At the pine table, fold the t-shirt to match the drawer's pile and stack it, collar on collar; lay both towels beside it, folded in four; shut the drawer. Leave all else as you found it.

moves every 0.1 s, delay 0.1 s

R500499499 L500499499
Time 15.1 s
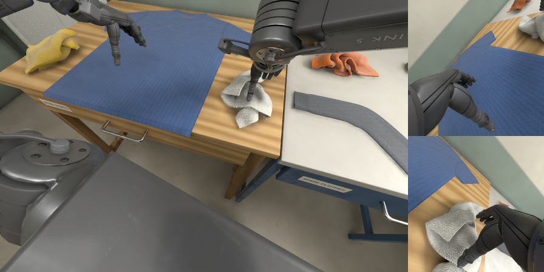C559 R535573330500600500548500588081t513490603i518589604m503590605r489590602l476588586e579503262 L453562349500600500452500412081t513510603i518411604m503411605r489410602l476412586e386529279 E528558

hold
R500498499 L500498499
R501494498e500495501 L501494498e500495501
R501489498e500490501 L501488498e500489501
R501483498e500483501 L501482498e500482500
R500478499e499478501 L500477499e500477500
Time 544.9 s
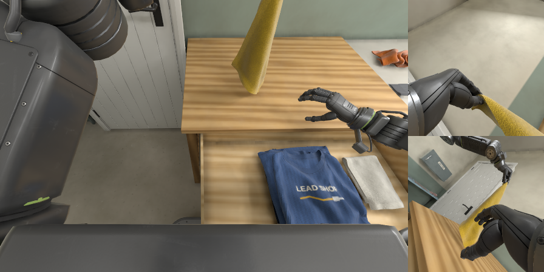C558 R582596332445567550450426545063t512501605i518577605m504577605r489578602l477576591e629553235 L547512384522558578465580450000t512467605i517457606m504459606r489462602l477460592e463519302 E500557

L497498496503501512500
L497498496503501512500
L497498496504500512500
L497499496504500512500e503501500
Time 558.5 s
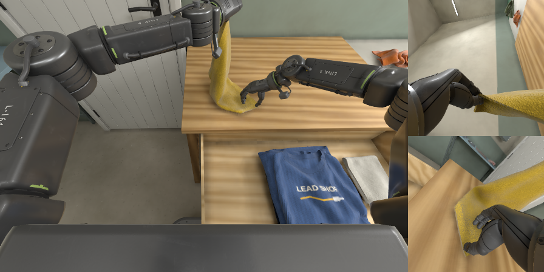C558 R550623365498600501408498538041t513512605i518566605m504566605r489567602l477568592e600552294 L520553393500544590418551475000t512467605i517457606m504459606r489462602l477460592e435545310 E500557

hold
hold
Rm499500500
Rt500505500i500495500m500495500r500495500l500494500
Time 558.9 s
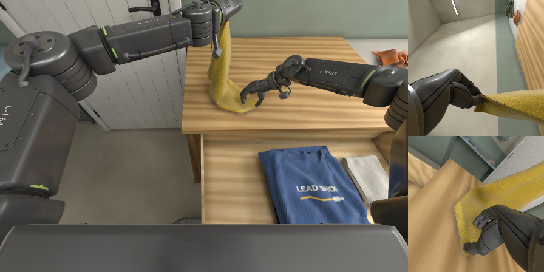C558 R550623365499600501408498538041t513512605i518566605m504566605r489567602l477568592e600552294 L520553393500544590418551475000t512467605i517457606m504459606r489462602l477460592e435545310 E500557

hold
Rm500495500r500495500
Rt500505500i500496500m500495500r500494500l500495500
Rt500505500i500496500m500495500r500494500l500495500
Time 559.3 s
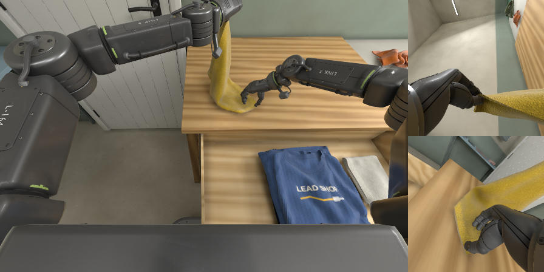C558 R550622365499600501408498538033t513515605i518561605m503561605r490561602l477562592e600552294 L520553393500544590418551475000t512467605i517457606m504459606r489462602l477460592e435545310 E500557

Rt500505500i500496500m500495500r500494500l500495500
Rt500506500i500496500m500495500r500494500l500495500
Rt500506500i500496500m500495500r500494500l500495500
Rt500506500i500496500m500495500r500494500l500495500
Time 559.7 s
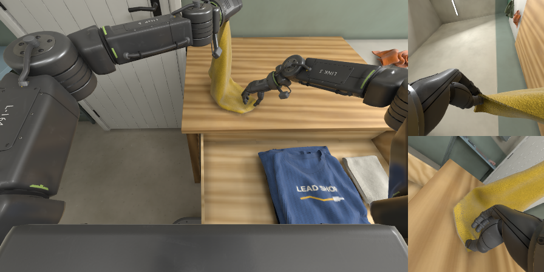C558 R550622365499600501408498538024t512520605i518557605m503556605r489554603l477556592e600552294 L520553393500544590418551475000t512467605i517457606m504459606r489462602l477460592e435545310 E500557

Rt500506500i500496500m500495500r500494500l500495500
Rt500507499i500496500m500495500r500494500l500495500
Rt500507499i500495500m500495500r500494499l500495500
Rt500507500i500495500m500495500r500494499l500495500
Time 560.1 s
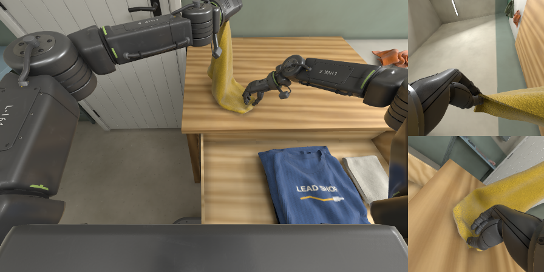C558 R550622365499600501407498538013t512526605i518552605m503550605r489546603l476550592e600552294 L520553393500544590418551475000t512467605i517457606m504459606r489462602l477460592e435545310 E500557

Ri500495500m500494500r500494500l500495500
Rt501505500i500495500m500494500r500495500l501495500
Rt501507499i500495500m500494499r500496500l501495500
Rt501508499i500494499m500494499l501496500
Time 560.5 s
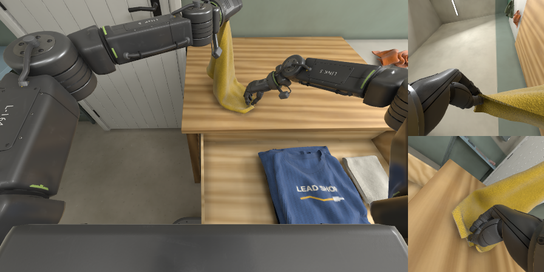C558 R550622365498600501407498538002t512530605i518546606m503544606r489540602l477544592e600552294 L520553393500544590418551475000t512467605i517457606m504459606r489462602l477460592e435545310 E500557

Ri500494499m500494499l500497500
Rt501503499i500493498
Rm500498499
Rt501510497i499497499m501497498
Rt501515496i499496498m501496498
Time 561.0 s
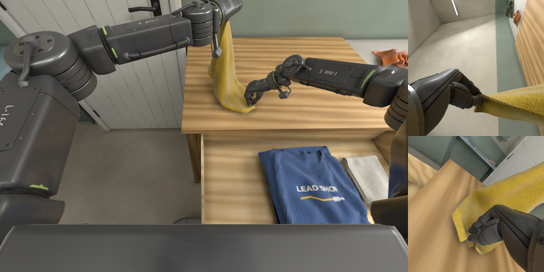C558 R550622365498600501407498538000t512529606i519543606m503542606r489538602l477540592e600552294 L520553393500544590418551475000t512467605i517457606m504459606r489462602l477460592e435545310 E500557

Rt502519494i499493497m501495497
hold
Rm500494497
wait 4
R500501498
hold
hold
hold
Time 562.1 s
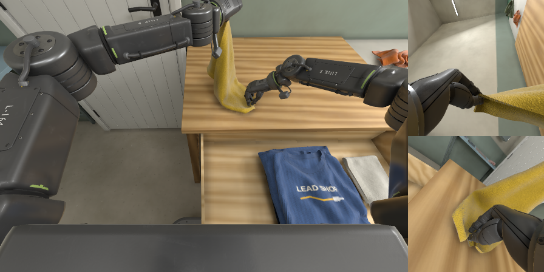C558 R550622365498600501408498538000t512531606i519544606m503543606r489538602l477540592e600552294 L520553393500544590418551475000t512467605i517457606m504459606r489462602l477460592e435545310 E500557

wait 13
R500494497501500503500
R501487495503501506500
R502481494504501509500
R502478494504501510500
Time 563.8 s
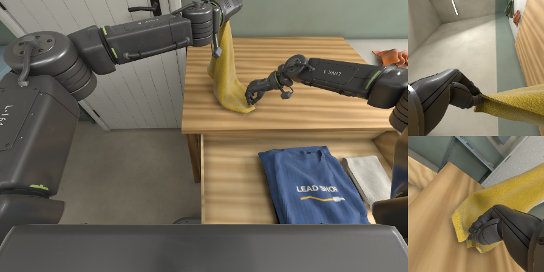C558 R550620364495600503408494538000t512532606i519544606m503543606r489538602l477540592e602552292 L520553393500544590418551475000t512467605i517457606m504459606r489462602l477460592e435545309 E500557

R502477493504501511500
R501478494504501510500
R501484496503501507500
hold
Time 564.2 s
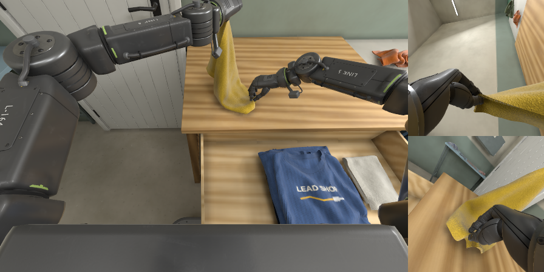C558 R550613362483598507410482539000t512532605i519544606m503543606r489538602l477540592e607552288 L520553393500544590418551475000t512467605i517457606m504459606r489462602l477460592e435545309 E500557

hold
hold
hold
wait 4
R501488495502500503500 L487499491498502495500
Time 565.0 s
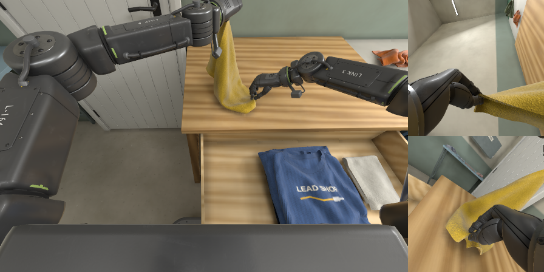C558 R550612362481598508410479539000t512532605i519544606m503543606r489538602l477540592e609553286 L520553393500544590418551475000t512467605i517457606m504459606r489462602l477460592e435545309 E500557

R502476492503500506500 L474498483495504492500
R503467490504501508500 L464498477493506489500
R503464489504501509500 L461498474493507488500
R504464490504501509500 L460499474492507488500
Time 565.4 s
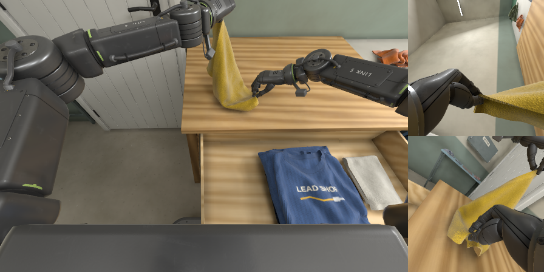C558 R551606361476597511412474539000t512532605i519544606m503543606r489538602l477540592e611552283 L514553389507547588421556476000t512467605i517457606m504459606r489462602l477460592e426547307 E500557

R504464490504501509500 L461499475492507488500
R504464490504501509500 L461499475492507488500e457504478
R504464490504501509500 L460499475492507488500e457505475
R504464490504501509500 L460499475492507488500e459505473
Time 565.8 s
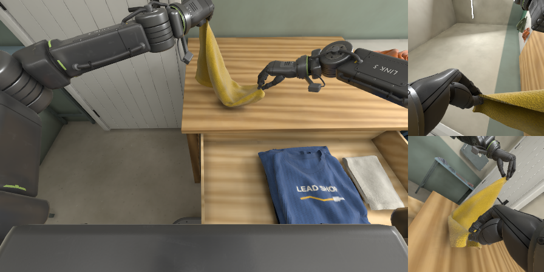C558 R552594358467593516415463538000t512532605i519544606m503543606r489538602l477540592e616550277 L502553381520553582427564477000t512467605i517457606m504459606r489462602l477460592e411549301 E500557

R504465489504501509500 L460499475492507488500e461504471
R504465489504501510500 L460500475492507487500e463504470
R504465489504501510500 L461500475492507487500
R504468488504501509500 L463502473492507488500
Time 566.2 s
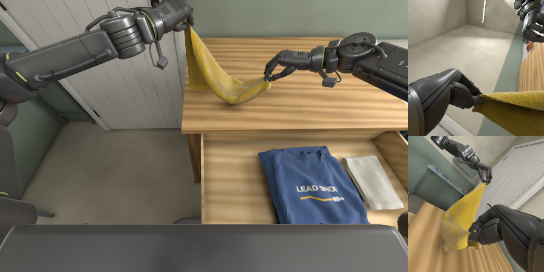C558 R554583355458588521420453538000t512532605i519544606m503543607r489538602l477540592e620550271 L489553373534556576434572476000t512467605i517457606m504459606r489462602l477460592e398551292 E500557

R504472486503501508500 L465504472492507490500
R503481482503501507500 L470508469492507492500
R503489479503501506500 L474513466492507493500
R503497475502501505500 L479517462492507494500
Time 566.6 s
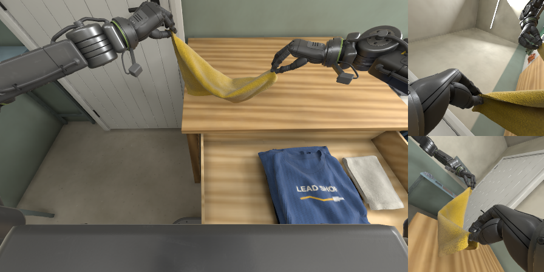C558 R555573351450583525426444537000t512532605i519544606m503543607r489538602l477540592e623549265 L478555364546558568441577474000t512467605i517457606m504459606r489462602l477460592e387552281 E500557

R503503472502501504500 L482520460492507495500
R503506471501501503500 L484522459493507497500
R502507470501501503500 L485523458493508497500
R502507470501501503500 L485523458493508497500
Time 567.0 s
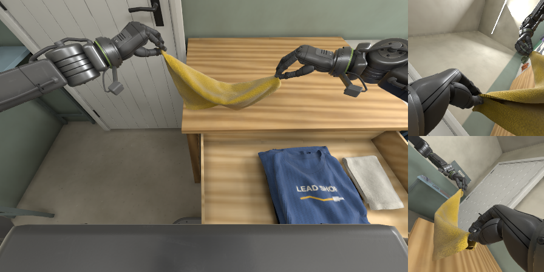C558 R556573343446580528429439536000t512532605i519544606m503543607r489538602l477540592e627551257 L472561352554560559444578472000t512467605i517457606m504459606r489462602l477460592e380553270 E500557

R502507470502501503500 L485523458492508497500
R503507470502501503500 L486523458492507497500
R503507470502500503500 L486523458492507497500
R503507470501500504500 L486523458492508497500
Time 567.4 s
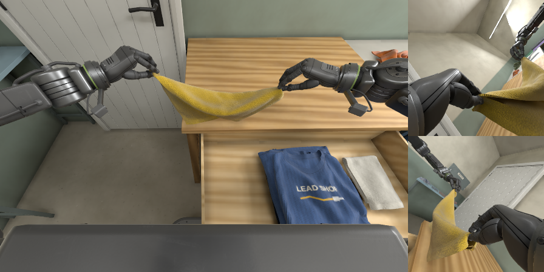C558 R556576333444577530432436536000t512533605i519544606m503543607r489538602l477540592e629552247 L467568338561562549444578470000t512467605i517457606m504459606r489462602l477460592e375552259 E500557

R502507471501500503500 L486522461493508497500
R501505479 L491516471495506498500
L495510484
R500501496500500501500
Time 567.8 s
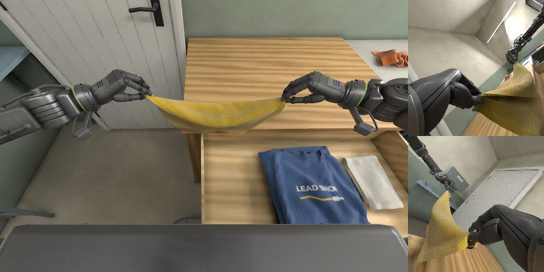C558 R557578325442575532434434535000t512533605i519544606m503543607r489538602l477540592e630552239 L463575326566564540445577469000t512467605i517457606m504459606r489462602l477460592e372552248 E500557

hold
L500500499
hold
R500499498
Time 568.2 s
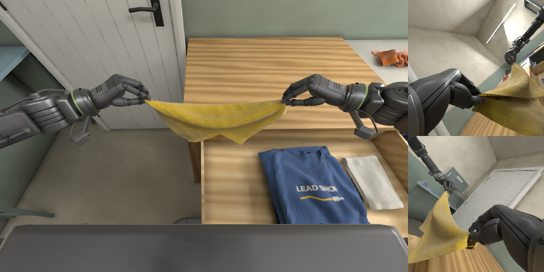C558 R557579324441574532435433535000t512533605i519544606m503543607r489538602l477540592e630552238 L463576324567564538444577469000t512467605i517457606m504459606r489462602l477460592e372553247 E500557

hold
hold
R501500499 L500500499
hold
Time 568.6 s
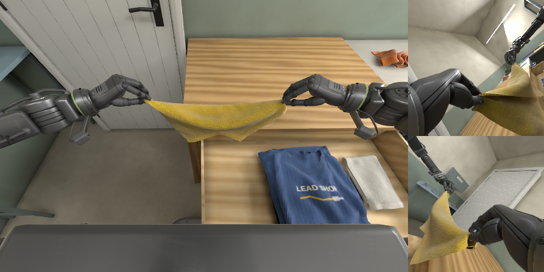C558 R557579324441574532435433535000t512533605i519544606m503543607r489538602l477540592e630552238 L463576324567564538444577469000t512467605i517457606m504459606r489462602l477460592e372553247 E500557

L500500499
hold
hold
hold
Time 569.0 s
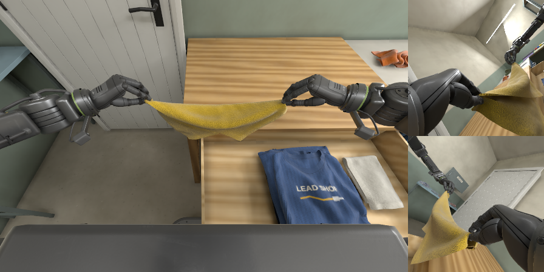C558 R557579324441574532435433535000t512533605i519544606m503543607r489538602l477540592e630552237 L463576324567564538444577469000t512467605i517457606m504459606r489462602l477460592e372553247 E500557

hold
hold
hold
hold
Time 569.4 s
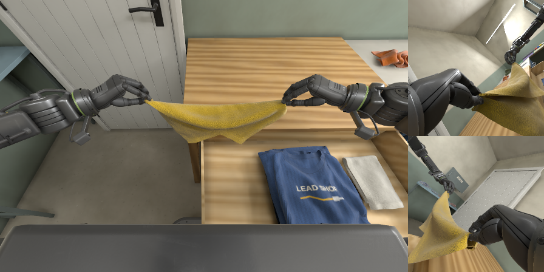C558 R557579324441574532435433535000t512533605i519544606m503543607r489538602l477540592e630552237 L463576324567564538444577469000t512467605i517457606m504459606r489462602l477460592e372553247 E500557

hold
hold
hold
hold
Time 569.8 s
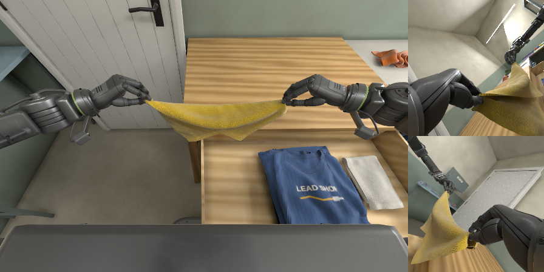C558 R557579324441574532435433535000t512533605i519544606m503543607r489538602l477540592e630552237 L463576324567564538444577469000t512467605i517457606m504459606r489462602l477460592e372553247 E500557

hold
hold
hold
hold
hold
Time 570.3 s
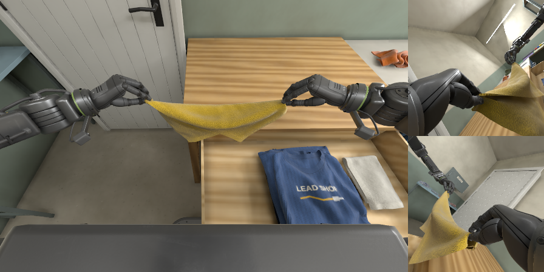C558 R557579324441574532435433535000t512533605i519544606m503543607r489538602l477540592e630552237 L463576324567564538444577469000t512467605i517457606m504459606r489462602l477460592e372553247 E500557

R500506510 L500506507500499500500
R500512521 L500513515500498499500
R500518530500501500500 L500518521500497499500
R500520533 L500520524500497499500
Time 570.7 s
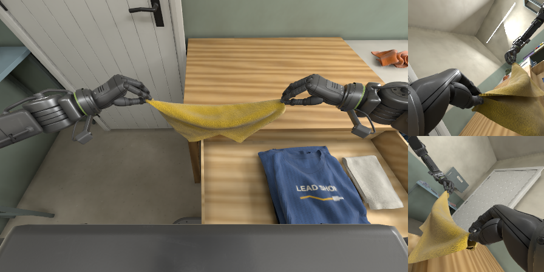C558 R557580327441574532435433535000t512533605i519544606m503543607r489538602l477540592e630553241 L463578327567564539445577468000t512467605i517457606m504459606r489462602l477460592e373553250 E500557

R500520532 L500520523501497500500
R500520531 L500520522501497500500
R500520531500501499500 L500520522501496499500
R500521532 L501520522501496499500
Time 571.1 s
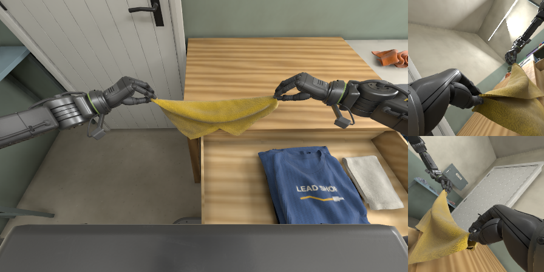C558 R558587337441574532435433536000t512533605i519544606m503543607r489538602l477540592e628555251 L463585334566563541446577467000t512467605i517457606m504459606r489462602l477460592e374555256 E500557

R500522532500501498500e489506532 L501520521501496499500
R500522530500501498500 L501520520501495499500
R500522529499501497500 L500520518501495499500
R499523528499500497500 L500520517501495499500
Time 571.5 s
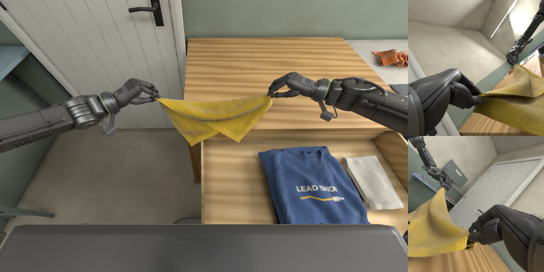C558 R558594348442575532434434536000t512533605i519544606m503543607r489538602l477540592e625557261 L463592342565562544449578465000t512467605i517457606m504459606r489462602l477460592e377559262 E500557

R499524528499500497500 L500521517501495499500
R499524527498500497500 L501521517501495499500
R500524528498500496500 L501521517501495498500
R500523528499500496500 L501520517501495498500
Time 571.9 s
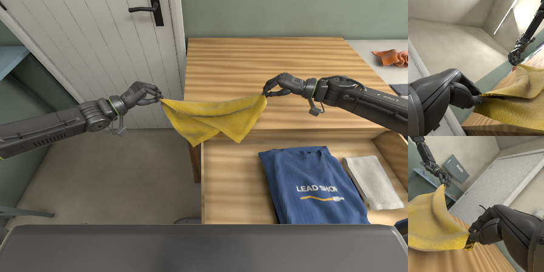C558 R558602358444577530432437537000t512533605i519544606m503543607r489538602l477540592e620560271 L463599348563561548451579463000t512467605i517457606m504459606r489462602l477460592e379565266 E500557

R500524528499500496500 L501520517501495498500
R499523526499500497500 L501519516502495499500
R499516518499500497500 L501514511501496499500
hold
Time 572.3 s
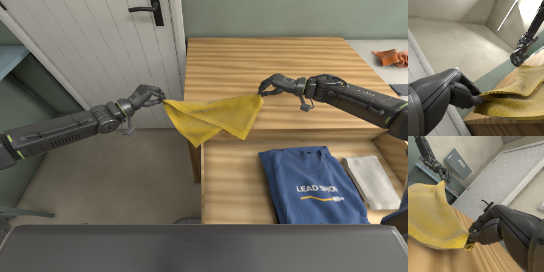C558 R558611367447580528430440538000t512533605i519544606m503543607r489538602l477540592e613564280 L464605354562559552455581462000t512467605i517457606m504459606r489462602l477460592e383571270 E500557

L500502501
hold
hold
hold
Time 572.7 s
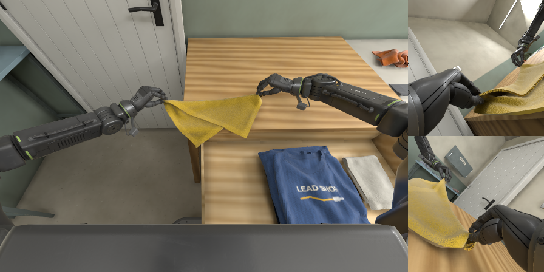C558 R558613370448581528429441538000t512533605i519544606m503543607r489538602l477540592e611565283 L464607356561558554456581461000t512467605i517457606m504459606r489462602l477460592e384573271 E500557

hold
Rt502515495i498493497m501494497r500501500l500501500
R501499499t501503499i499504501m500505500r499511502l496508502
Rt501482501i499517502m500522501r498526503l497527502
Rt501470500i499531500m501532500r498535501l499534499
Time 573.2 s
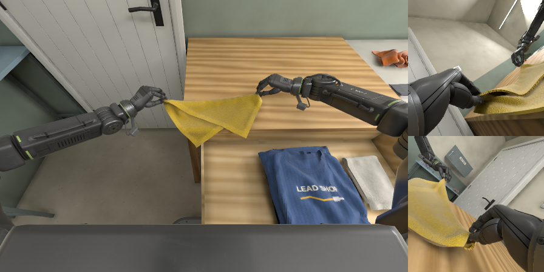C558 R558613370449581528429441538000t512533605i518547606m503546607r489544603l475544593e611565283 L464607356561558554456581461000t512467605i517457606m504459606r489462602l477460592e384573271 E500557

Rt500470499m501525499r501528498
Ri500518498m501512498
Rm500506498r502507498l503506498
hold
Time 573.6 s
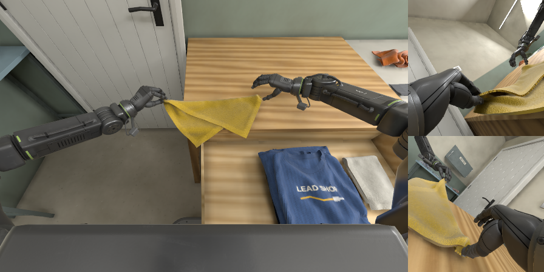C558 R558613370449581528429441538059t512503605i518576606m503574606r489576602l475575592e611565283 L464607356561559554456581461000t512467605i517457606m504459606r489462602l477460592e384573271 E500557

hold
Rl500502499
R500499498
Rl500501500
R501499498l500499501
R502497497l500499501
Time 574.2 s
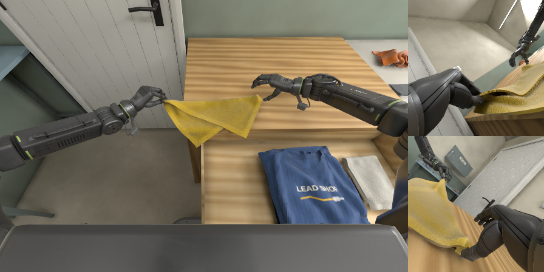C558 R558613369449581528429441538063t512501604i518577606m503577605r489578602l477579590e611565283 L464607356561559554456581461000t512467605i517457606m504459606r489462602l477460592e384573271 E500557

R504494495500501501500l500499500
R507488491501503501500l500501500
R511483487501504502500
R513479481502505503500
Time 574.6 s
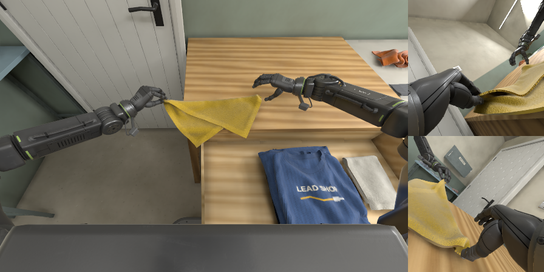C558 R559611368448581529429441539063t512501604i518577606m503577605r489578602l477577591e613564281 L464607356561559554456581461000t512467605i517457606m504459606r489462602l477460592e384573270 E500557

R513479476502506503500
R511483469503508504500
R508488463504509505500
R506493457504510506500
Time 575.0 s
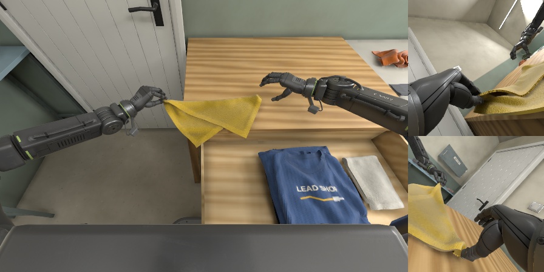C558 R563605362448578534434438543063t512501604i518577606m503577605r490578602l476579590e620561271 L464607356561558554456581461000t512467605i517457606m504459606r489462602l477460592e384573271 E500557

R503497453504510506500
R501501452505510506500
R497505453505510506500
R493510456505509506500
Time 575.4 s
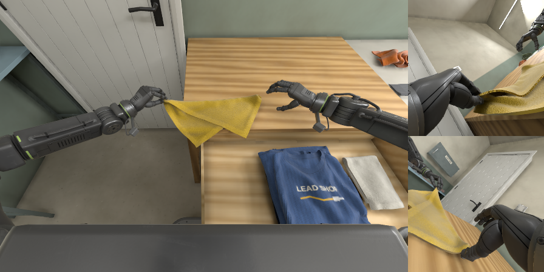C558 R565603348448573545444431546063t512501604i518577606m503577605r490578602l476579590e626561255 L464607356561558554456581461000t512467605i517457606m504459606r489462602l477460592e384573271 E500557

R488514459505508506500
R484518462505508505500
R481521465505508505500
R480524468505508504500
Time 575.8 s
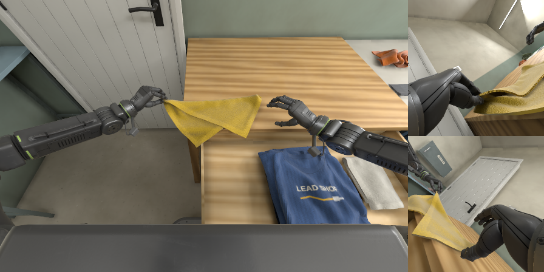C558 R561607334448566554454425547063t512501604i518577606m503577605r490578602l476579590e629561245 L464607356561558554456581461000t512467605i517457606m504459606r489462602l477460592e384573271 E500557

R478526473505508504500
R474528479504508504500e494524509
R471530486504507503500
R468532492504507503500
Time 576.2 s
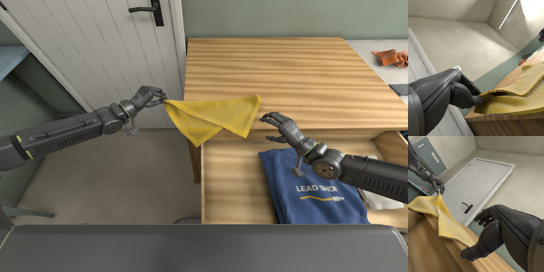C558 R554615325450560562462420547063t512501604i518577606m503577605r490578602l476579590e628566244 L464607356561559554456581461000t512467605i517457606m504459606r489462602l477460592e384573271 E500557

R469531496504506502500
R477522498
hold
hold
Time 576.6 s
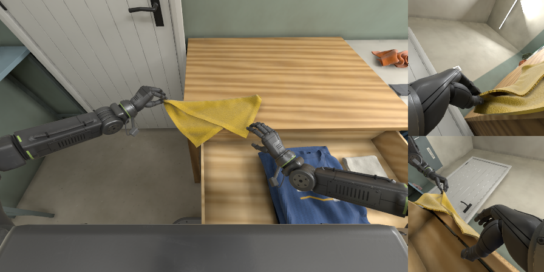C558 R545625324453556568468417546063t512501604i518577606m503577605r490578602l476579590e624578249 L464608356561559554456581461000t512467605i517457606m504459606r489462602l477460592e384573271 E500557

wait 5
R500499500
hold
hold
hold
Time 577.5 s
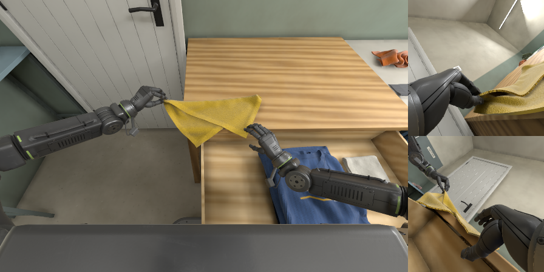C558 R543626324453556568468417546063t512501604i518577606m503577605r490578602l476579590e623579250 L464608356561559554456581461000t512467605i517457606m504459606r489462602l477460592e384573271 E500557

R495499505500501500500
R490499512500502500500
R486499517500503500500
R484499519500503500500
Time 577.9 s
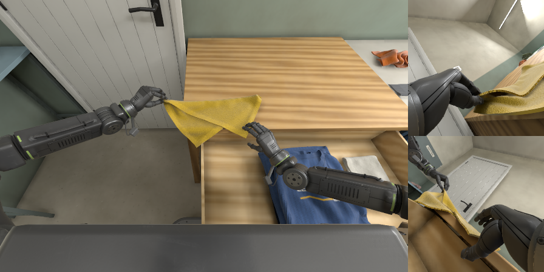C558 R542626326454556569468417546063t512501604i518577606m503577605r490578602l476579590e622581251 L464607356561559554456581461000t512467605i517457606m504459606r489462602l477460592e384573271 E500557

R484499519500503500500
R485498517500503500500
R489494512
R494488506
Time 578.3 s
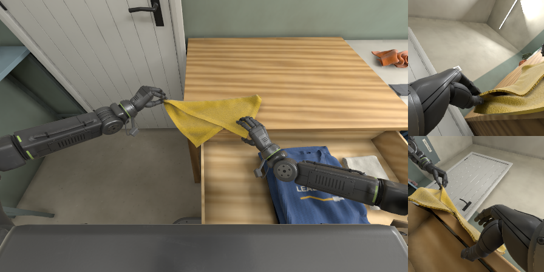C558 R537626333456556570470417547063t512501604i518577606m503577605r490578602l476579590e619586255 L464608356561559554456581461000t512467605i517457606m504459606r489462602l477460592e384573271 E500557

R497484502
R500483500
R500487499
hold
